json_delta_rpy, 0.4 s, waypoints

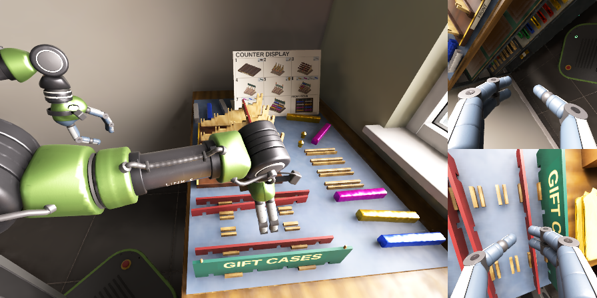R 407 -417 80, -7 -31 -95, -72 -64 26, 19, tips 0 -18 145, 12 18 147, -12 18 147. L 303 141 135, 42 -11 -90, -91 -2 -42, 36, tips 0 27 146, 12 -26 147, -12 -26 147. Base. Camera 137 -508 523, 60 49 -64, 64 -77 1

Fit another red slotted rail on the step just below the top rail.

{"right": {"position": {"x": -21.0, "y": -18.2, "z": -27.8}, "rotation": {"roll": 0.2, "pitch": 0.6, "yaw": 0.5}, "thumb": {"thumb_x": 0.0, "thumb_y": 0.7, "thumb_z": 0.1}, "index": {"index_x": 0.0, "index_y": -0.4, "index_z": -0.1}}, "left": {"position": {"x": 0.1, "y": 0.2, "z": 0.0}, "grip": 0.29, "thumb": {"thumb_x": 0.0, "thumb_y": 0.3, "thumb_z": 0.0}, "index": {"index_x": 0.0, "index_y": -0.3, "index_z": 0.1}, "middle": {"middle_x": 0.0, "middle_y": -0.3, "middle_z": 0.1}}, "base": {"forward": -0.1, "left": 0.1, "turn_left": 0.0}}
